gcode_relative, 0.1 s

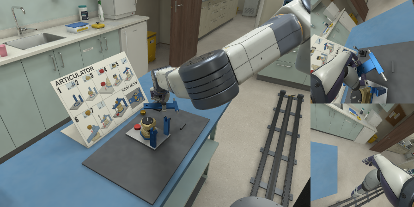R 583 2 537, 0 0 -100, 100 0 0, 96, tips 15 -12 123, 21 106 124, 4 106 125, -13 107 122, -28 104 102. L 381 468 116, 0 0 -100, -95 31 0, 17, tips 17 -25 107, 17 -69 107, 6 -45 62, -10 -43 56, -22 -42 51. Base. Camera -317 792 630, 78 -32 -54, -38 -92 0

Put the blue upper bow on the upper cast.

T2 G91 G1 X-5.9 Y11.4 Z1.9 A0.2 B0.1 C-6.1 S2.3
